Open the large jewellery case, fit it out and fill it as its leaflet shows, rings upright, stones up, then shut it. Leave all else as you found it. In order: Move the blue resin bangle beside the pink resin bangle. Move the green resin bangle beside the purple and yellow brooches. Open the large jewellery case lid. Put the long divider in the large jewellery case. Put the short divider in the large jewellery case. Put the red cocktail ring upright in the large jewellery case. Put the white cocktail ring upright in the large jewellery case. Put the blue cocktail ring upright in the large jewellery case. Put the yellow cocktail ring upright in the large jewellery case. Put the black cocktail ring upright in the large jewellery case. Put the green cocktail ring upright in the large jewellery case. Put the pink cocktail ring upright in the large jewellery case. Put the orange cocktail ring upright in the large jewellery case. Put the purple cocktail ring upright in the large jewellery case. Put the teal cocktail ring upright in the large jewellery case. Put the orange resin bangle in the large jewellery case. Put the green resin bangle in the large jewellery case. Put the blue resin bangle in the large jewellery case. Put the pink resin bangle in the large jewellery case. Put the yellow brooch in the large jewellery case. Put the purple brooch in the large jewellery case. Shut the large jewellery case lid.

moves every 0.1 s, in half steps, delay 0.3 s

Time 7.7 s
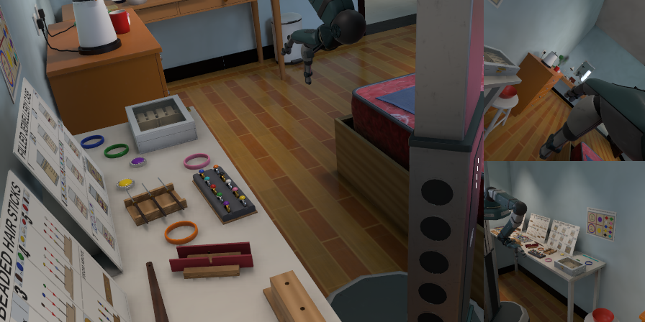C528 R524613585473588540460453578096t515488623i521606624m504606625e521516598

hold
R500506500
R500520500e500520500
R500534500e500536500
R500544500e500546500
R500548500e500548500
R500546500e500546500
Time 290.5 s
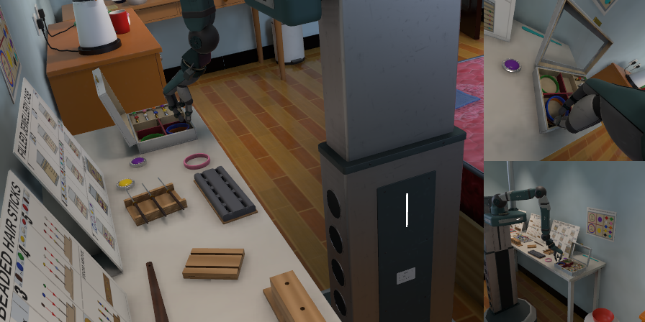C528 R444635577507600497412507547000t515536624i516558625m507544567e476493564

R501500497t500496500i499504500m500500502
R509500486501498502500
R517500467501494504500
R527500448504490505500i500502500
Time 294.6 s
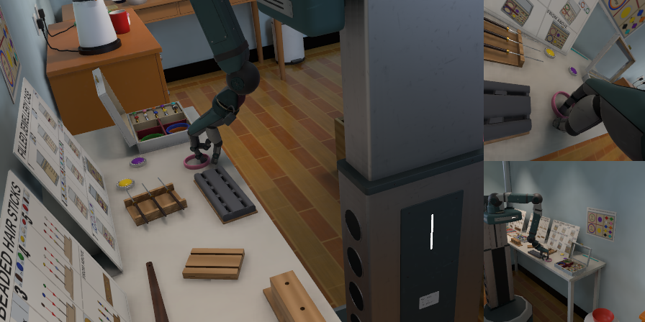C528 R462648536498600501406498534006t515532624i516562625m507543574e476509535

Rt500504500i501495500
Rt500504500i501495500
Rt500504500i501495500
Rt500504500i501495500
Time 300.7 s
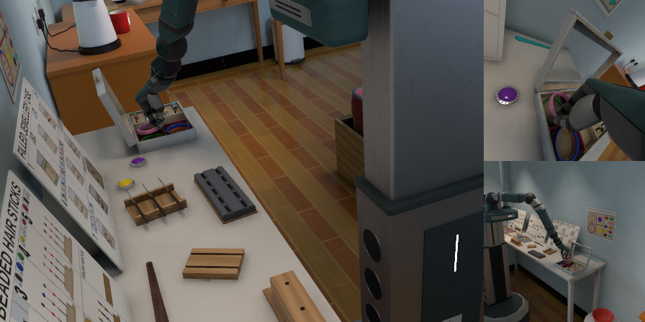C528 R426637571507600496416508554000t515537624i517551625m507545563e490508535

R501514502
Rt503509497i501498498
hold
hold
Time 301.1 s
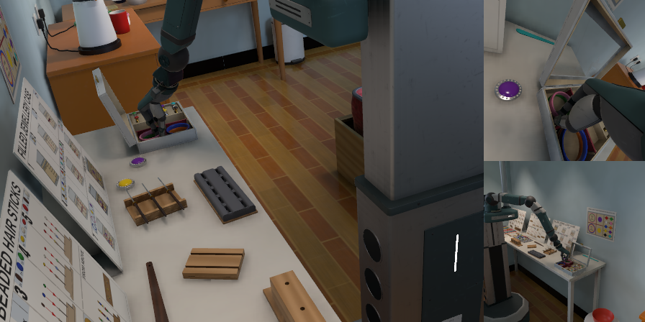C528 R426643571507600496416508554000t515537624i517551625m507545563e490514535

R500498500t501505499i500499500
R498498501t499500500i499500500
R498494501t499498500i499502501
R498490501t500496500i499504501
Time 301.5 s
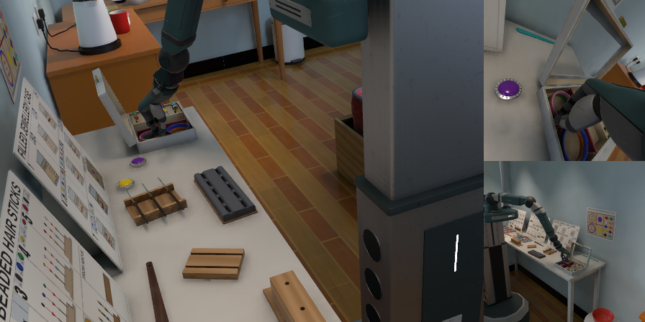C528 R426643571507600496416508554000t516537624i517551625m507545563e490515535

R500478500t500494500i499509501m500499503
R502470499i499507500m500499506
R502466499t500501500i500504499
R502470499t500505500i500502499m500500506
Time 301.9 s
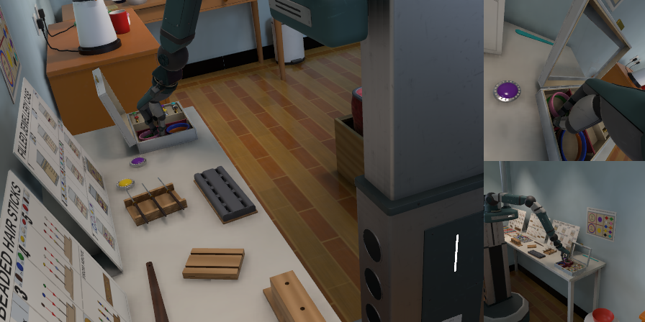C528 R426642571507600496416508554001t515534624i516554626m507545563e490514535

R500480500t500505500m500500506
Rm500499504
Rm499499503
hold
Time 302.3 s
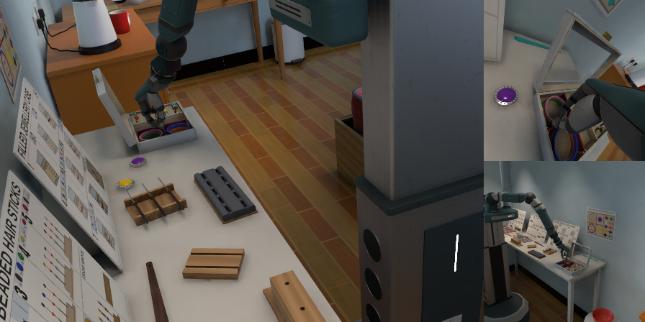C528 R426635571506600496416508554002t515534625i516558626m507544570e490507535

R500500496t499495500i499505500
R499496477501496502500t499483500i499517500
R495494455501492502500t500479500i499521500
R491492428501488504500
R486492411501484504500
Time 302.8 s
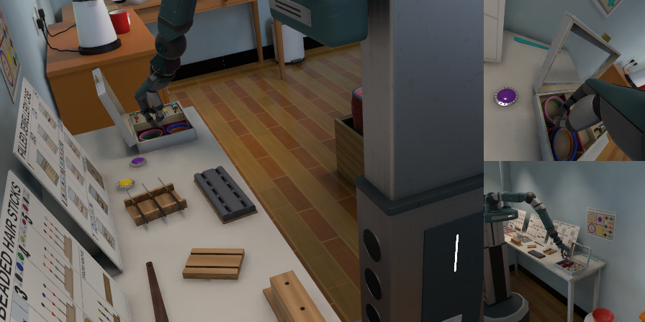C528 R426635571506600496416508554002t515535625i516559626m506543574e490506535

R482494400501482504500
R476498397501480504500
R473504399501480504500
R471506400501482504500
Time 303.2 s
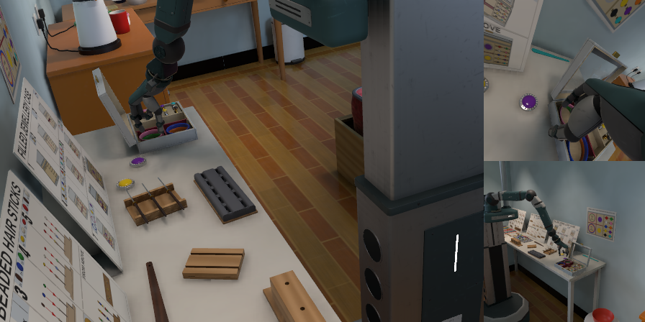C528 R424633557505600498412505546031t515515625i515579626m506543574e486502529

R468508403500482506500
R469510411501482504500
R475508430501486504500
R483504451499492503500
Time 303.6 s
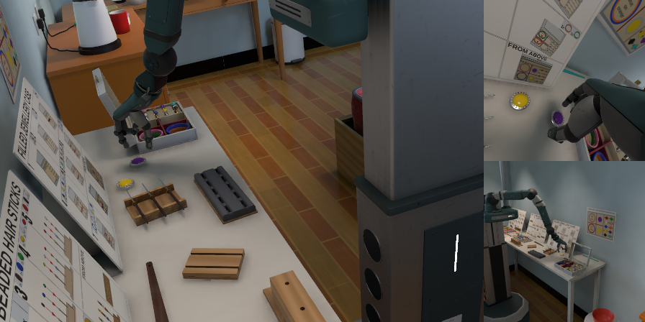C528 R418633536502600500406502533033t515514625i515580626m506543574e482501517

R492502473
R498500490500498500500
hold
R500500500
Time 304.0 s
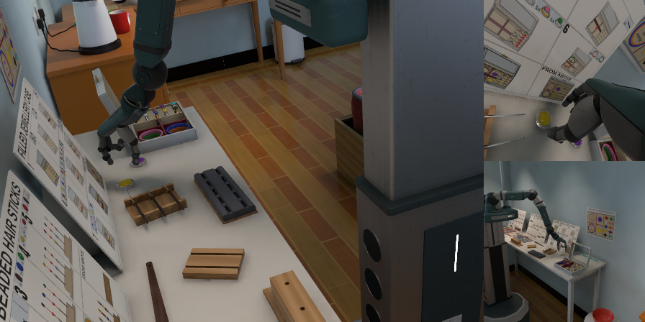C528 R413635521499600500403499523033t515514625i515580626m506543574e479503509

R500504500
R500518500
R500534500
R500548500
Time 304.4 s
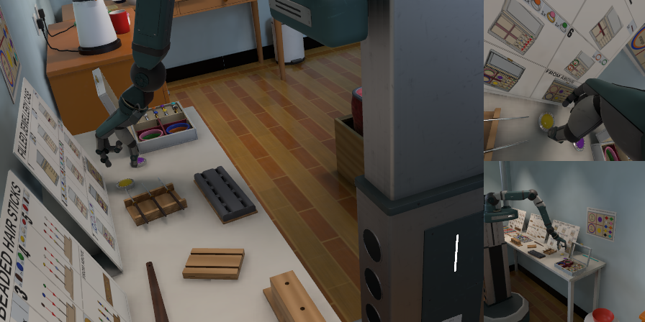C528 R413635520499600500403499522033t515514625i515580626m506543574e479503508

R500552500
R500542500
R502530499
R502516499
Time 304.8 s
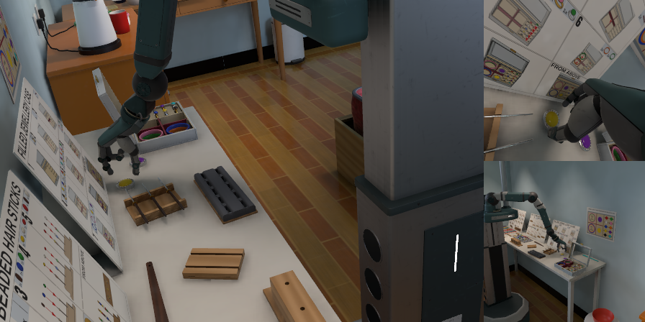C528 R412642520499600500403499522033t515514625i515580626m506543574e478510508

hold
hold
Rt500506500i500495500
hold
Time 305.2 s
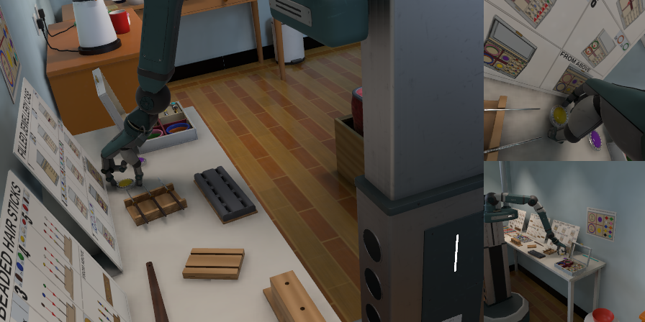C528 R412648520499600500403499522033t515513625i515580626m506543574e479516508

Ri500494500
Ri500494500
Rt500505500i500493500
Rt500505500
Rt500505500i500492500
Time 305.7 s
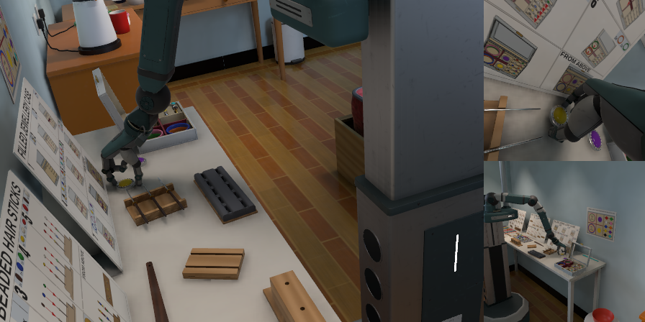C528 R412648520499600500403499522030t515515625i515577626m506543574e479516508

Rt500505499i500492499
Rt500501499i500495499
R503508501500500500500t500504499i501494498m500501499
Ri501494499m500501498
R504506500
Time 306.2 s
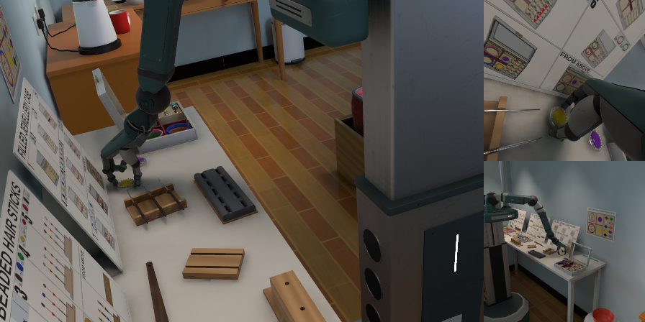C528 R412648520499600500403499522026t515517625i514573626m506543574e479516508

Rm500500498
hold
hold
R503496501
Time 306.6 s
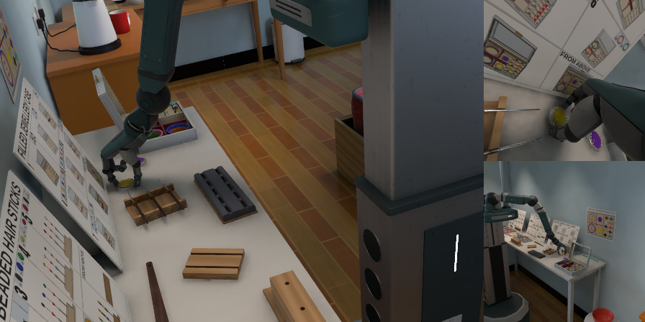C528 R412648520499600500403499522026t515517624i515572625m506544572e479516508

R503482501
R500458500
R500442500
R500446500
R500460500
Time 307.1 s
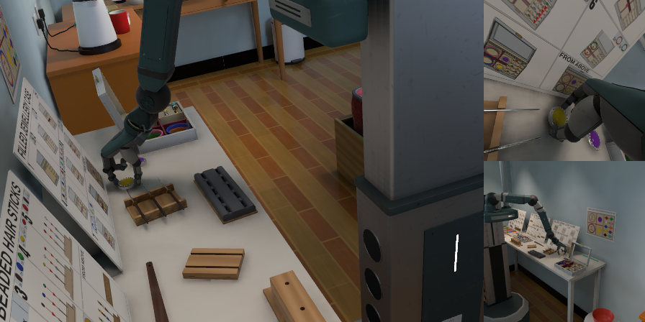C528 R413647520499600500403499522026t515517624i515572626m506544571e478515508

R500478500
hold
hold
hold
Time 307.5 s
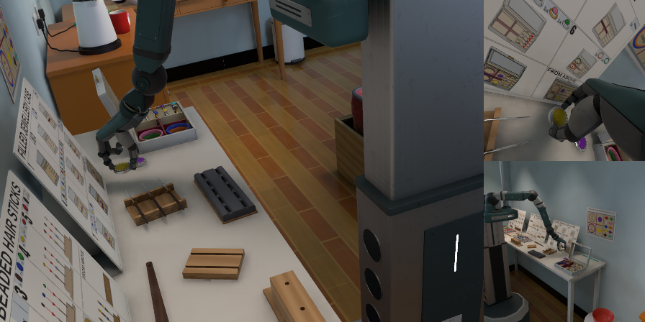C528 R412636520498600500403498522026t515517624i515571626m506544571e479504508

R523498504500502500500
R550496508500504500500
R575492511500506500500
R591490513499508498500
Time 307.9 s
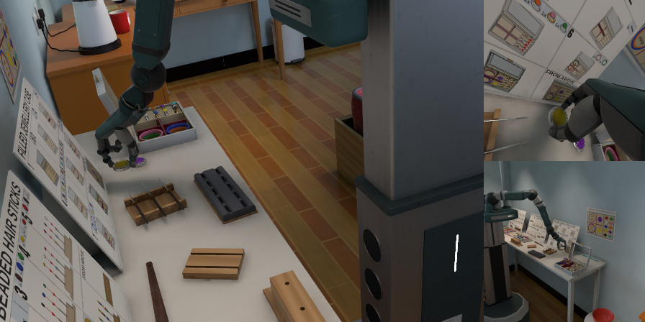C528 R413635520499600500403499523026t515517624i515571626m506544571e479503508

R598492515499508498500
R602496518500510500500
R601500516500510500500t501504500i500496499
R594502514500510500500
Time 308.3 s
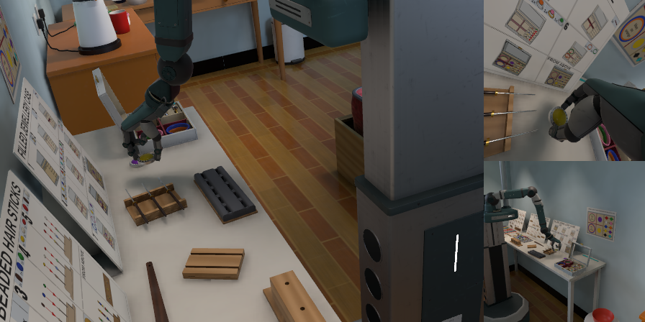C528 R430634522499600500404499527026t515517624i515571626m506544571e480497511

R572502512500508500500
R549504509
R526504505499502498500
R510502503
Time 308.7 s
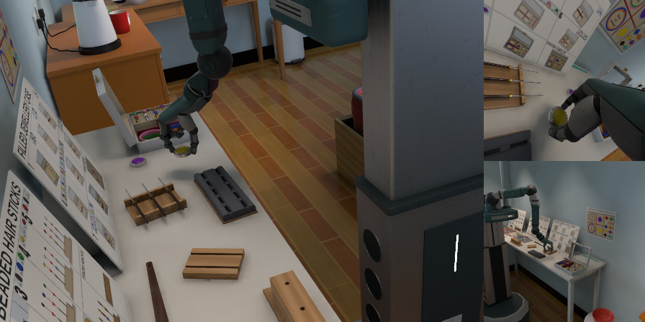C528 R451633525498600500406498534026t515516624i515571625m506544571e483493517

hold
R500500500500500500500
hold
B506500500
B517500500
R500500504 B529500500
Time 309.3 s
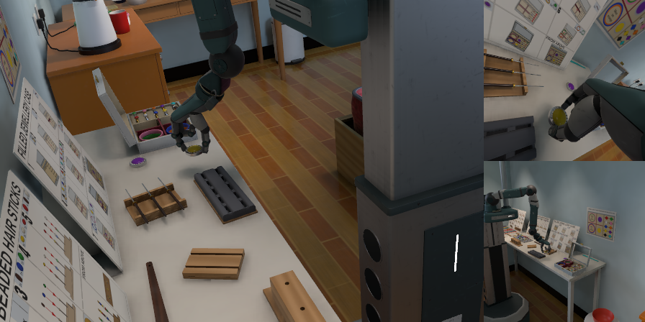C528 R455634526499600500407499536026t515516624i515571625m506544571e484493519

B540500501
B550500501
B557500501
R498500501 B561500501
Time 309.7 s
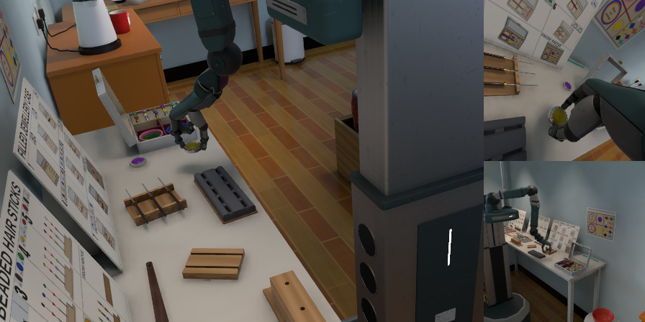C528 R454634532499600500407499536026t515516624i515571625m506544571e482494525

B565500501
B565500501
B563500501
B559500501
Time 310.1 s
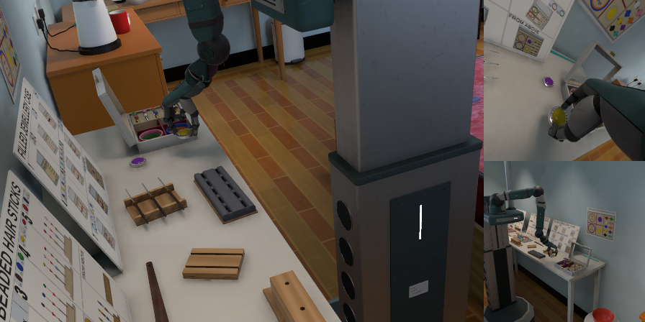C528 R446634554499600500407499536026t515516624i515571625m506544571e474493548

B552500501
B543500500
B533500500
B522500500
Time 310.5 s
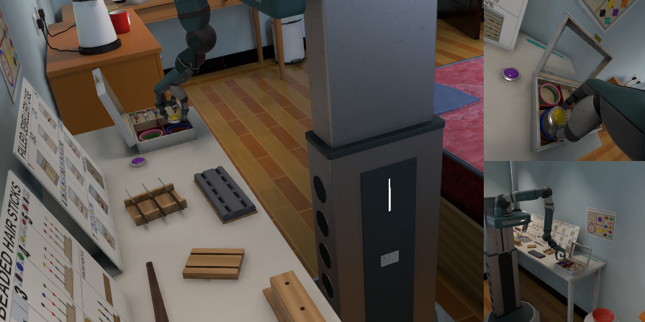C528 R437634580499600500407499536026t515516624i515571625m506544571e465493573

B510500500
hold
hold
R502518506 B500500500
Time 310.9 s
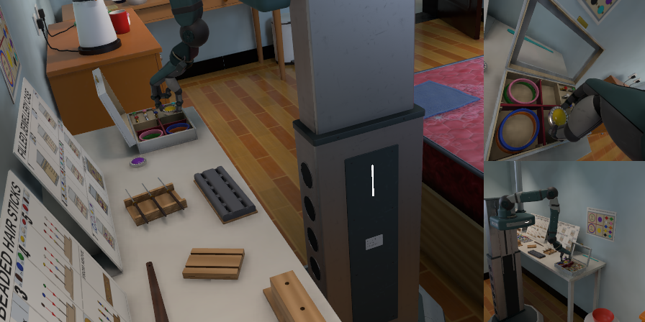C528 R432634595499600500407499536026t515516624i515571625m506544571e460493588

R503538514500502500500
R503542512
R501534504
R502530499
